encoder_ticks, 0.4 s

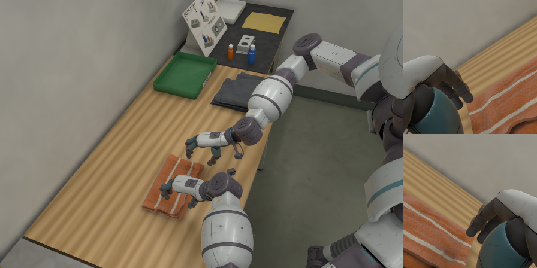R joints 76 62 -92 125 2 -65 92, 626 -225 94, 30 -1 -96, 95 -4 30, 68, tips 21 14 153, 30 102 154, 5 102 155. L joints 67 36 -79 117 3 -74 76, 650 -12 95, 29 -5 -96, -95 14 -29, 68, tips 21 -14 153, 30 -102 154, 6 -102 154. Torso joints 514. Base. Camera 398 674 1136, 17 -69 -70, -97 -24 0
2914,2753,998,3472,2070,1308,3091,68,21,14,153,30,102,154,5,102,155,2806,2453,1151,3381,2079,1203,2911,68,21,-14,153,30,-102,154,6,-102,154,514,0,0,2048

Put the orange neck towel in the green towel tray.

2957,2763,1012,3488,2210,1303,3022,68,21,13,153,30,103,155,5,102,154,2840,2452,1169,3400,2200,1157,2877,68,21,-14,153,30,-102,154,6,-102,154,514,0,0,2048
